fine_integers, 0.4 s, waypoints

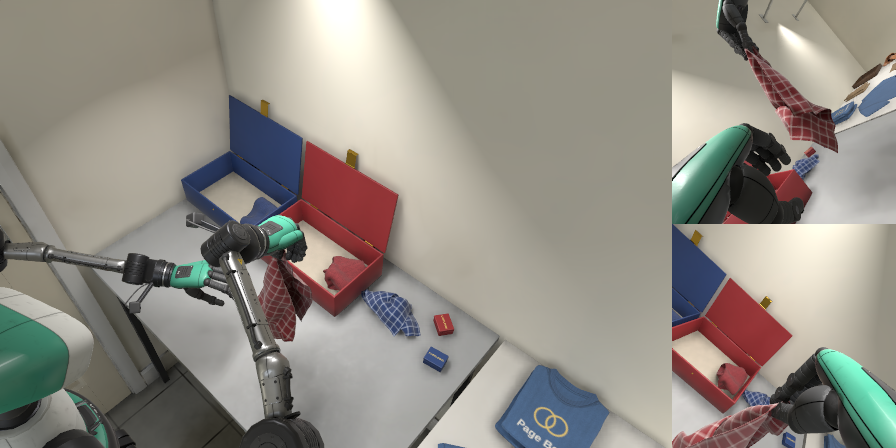R 559 -60 405, 21 1 -98, 97 13 21, 0, tips 15 41 125, 22 49 125, 4 48 126, -13 47 122, -27 49 109. L 490 93 176, 42 -53 -74, -44 59 -67, 40, tips 15 -19 124, 21 -75 126, 4 -75 126, -12 -75 121, -28 -77 109. Base. Camera 135 -602 1205, 50 47 -73, 67 -74 -1
55882,-6035,40535,19645,22488,2185,0,1465,4053,12509,2226,4926,12528,414,4766,12633,-1267,4710,12158,-2710,4918,10929,49041,9320,17590,-8645,25829,-9905,4049,1487,-1903,12444,2093,-7451,12560,385,-7454,12568,-1208,-7514,12107,-2753,-7714,10937,0,0,0

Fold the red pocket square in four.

55530,-6321,35026,19710,22547,2203,0,1771,6360,11579,1974,3690,12086,477,4060,12255,-1267,4786,12157,-2747,4947,10928,49167,9092,17558,-8639,25842,-9871,4019,1548,-1955,12445,2075,-7513,12559,394,-7470,12589,-1205,-7518,12103,-2752,-7653,10979,0,-6,-1
